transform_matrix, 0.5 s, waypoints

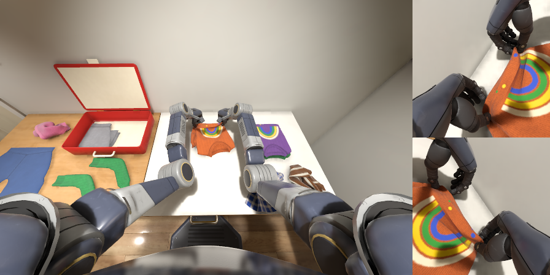R 667 -97 789, 3 0 -100, 88 47 3, 0, tips 15 42 124, 16 60 126, 3 55 125, -13 50 122, -28 53 110. L 668 56 789, 3 0 -100, -88 47 -3, 26, tips 15 -26 125, 21 -67 125, 4 -67 125, -13 -67 122, -28 -70 109. Base. Head 0 54. Camera 107 0 1429, 58 0 -82, 0 -100 0
right matrix: -0.471 0.881 0.035 0.667 0.882 0.471 0.000 -0.097 -0.017 0.030 -0.999 0.789; gripper: 0.000; thumb: 0.015 0.042 0.124; index: 0.016 0.060 0.126; middle: 0.003 0.055 0.125; ring: -0.013 0.050 0.122; little: -0.028 0.053 0.110
left matrix: -0.466 -0.884 0.033 0.668 -0.885 0.466 -0.003 0.056 -0.013 -0.031 -0.999 0.789; gripper: 0.026; thumb: 0.015 -0.026 0.125; index: 0.021 -0.067 0.125; middle: 0.004 -0.067 0.125; ring: -0.013 -0.067 0.122; little: -0.028 -0.070 0.109
base: 0.000 0.000 0.000
head: 0.001 0.950

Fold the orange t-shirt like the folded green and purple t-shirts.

right matrix: -0.470 0.882 0.035 0.667 0.882 0.471 -0.001 -0.097 -0.017 0.030 -0.999 0.788; thumb: 0.021 0.076 0.104; index: 0.020 0.036 0.116; middle: 0.005 0.045 0.120
left matrix: -0.235 -0.972 0.013 0.667 -0.972 0.235 0.002 0.056 -0.005 -0.012 -1.000 0.807; ring: -0.013 -0.068 0.122
head: 0.003 0.950
